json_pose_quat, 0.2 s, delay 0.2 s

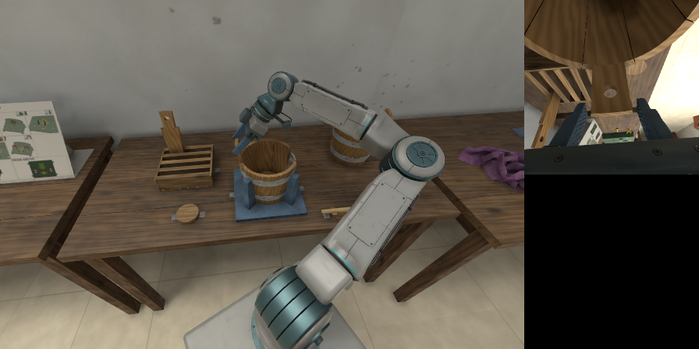R 514 -114 252, 26 57 -78, -91 41 0, 62. Base. Camera -7 108 678, 60 -36 -71, -52 -85 0
{"arm": {"position": [0.514, -0.114, 0.252], "rotation": [0.278, -0.511, 0.793, 0.180], "gripper": 0.062}, "base": [0.000, 0.000, 0.000]}

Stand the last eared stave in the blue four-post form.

{"arm": {"position": [0.515, -0.114, 0.280]}}
